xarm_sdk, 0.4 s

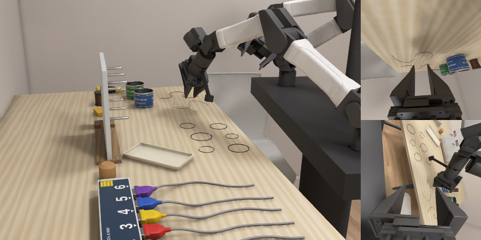R 216 -222 171, 59 51 -63, 79 -20 58, 75. L 431 -215 52, 27 -64 -72, 94 34 5, 31. Camera 583 1233 476, -7 -94 -33, -100 8 0
right.set_servo_cartesian([216.3, -221.5, 171.4, 137.3, -31.6, 101.3])
right.set_gripper_position(850)
left.set_servo_cartesian([431.3, -214.8, 52.2, 176.0, 44.2, 107.1])
left.set_gripper_position(354)

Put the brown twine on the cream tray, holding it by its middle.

left.set_servo_cartesian([431.4, -219.3, 50.9, 176.2, 44.7, 107.4])
left.set_gripper_position(206)
